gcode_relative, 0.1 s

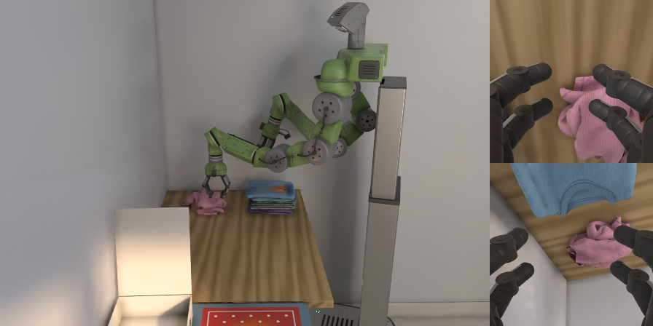R 431 -116 259, 34 0 -94, 0 100 0, 74, tips 18 -45 147, 18 45 147, -18 45 147, -18 -45 147. L 578 89 125, 0 0 -100, 97 25 0, 35, tips 19 26 147, 18 -25 146, -18 -25 146, -18 25 147. Base. Camera -117 1791 910, 30 -90 -33, -95 -31 -1

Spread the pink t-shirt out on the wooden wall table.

T1 G91 G1 X0.0 Y0.0 Z0.0 A0.0 B0.0 C0.0 S74.1
T2 G91 G1 X0.0 Y0.3 Z0.1 A0.0 B0.0 C0.0 S34.6
M100 (base) 2.6 1.4 -0.2
